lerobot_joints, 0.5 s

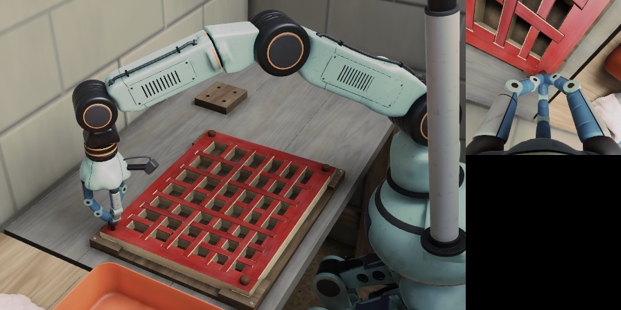R joints -34 45 55 -6 72 -45, 520 359 75, 0 0 -100, 17 99 0, 0, tips 0 -7 147, 7 4 148, -7 4 147. Torso joints 166. Base. Camera -2 1186 889, 25 -78 -58, -95 -31 0
{"j1.pos": -34.2, "j2.pos": 44.7, "j3.pos": 54.7, "j4.pos": -6.2, "j5.pos": 71.6, "j6.pos": -44.5, "grip.pos": 0, "thumb_x.pos": 0.0, "thumb_y.pos": -6.8, "thumb_z.pos": 147.5, "index_x.pos": 6.8, "index_y.pos": 3.9, "index_z.pos": 148.0, "middle_x.pos": -7.4, "middle_y.pos": 4.1, "middle_z.pos": 147.5, "t1.pos": 165.6, "forward.pos": 0.0, "left.pos": 0.0, "turn_left.pos": 0.0}

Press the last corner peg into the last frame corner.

{"j1.pos": -34.0, "j2.pos": 45.8, "j3.pos": 55.0, "j4.pos": -6.3, "j5.pos": 70.3, "j6.pos": -44.6, "grip.pos": 0, "thumb_x.pos": 0.0, "thumb_y.pos": 0.5, "thumb_z.pos": 143.7, "index_x.pos": -2.6, "index_y.pos": -1.5, "index_z.pos": 142.2, "middle_x.pos": 1.2, "middle_y.pos": -0.3, "middle_z.pos": 142.8, "t1.pos": 165.5, "forward.pos": 0.0, "left.pos": 0.0, "turn_left.pos": 0.0}
